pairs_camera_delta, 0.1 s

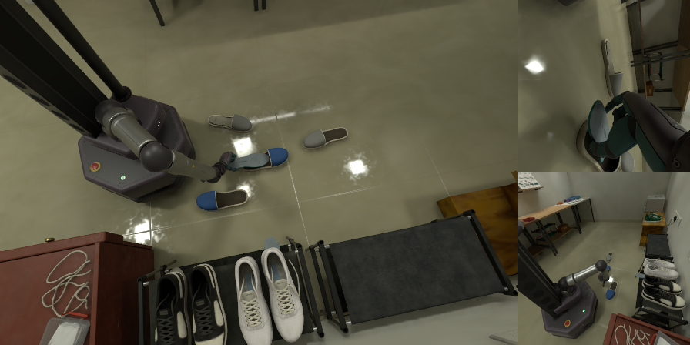R -131 -52 1347, 58 16 80, -23 -91 35, 41, tips 15 9 124, 15 84 125, 6 45 62, -10 43 56, -22 42 51. Base. Camera 1308, -3 -36 -93

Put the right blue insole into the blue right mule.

position x=+44 y=+0 z=+28 rotation rx=-0.1 ry=+0.1 rz=-0.1 grip=-15 thumb thumb_x=+1 thumb_y=+16 thumb_z=-1 index index_x=+1 index_y=-15 index_z=-1 middle middle_x=+0 middle_y=+0 middle_z=+0 ring ring_x=+0 ring_y=+0 ring_z=+0 little little_x=+1 little_y=-1 little_z=+0 | base forward=+0 left=+0 turn_left=+0.0
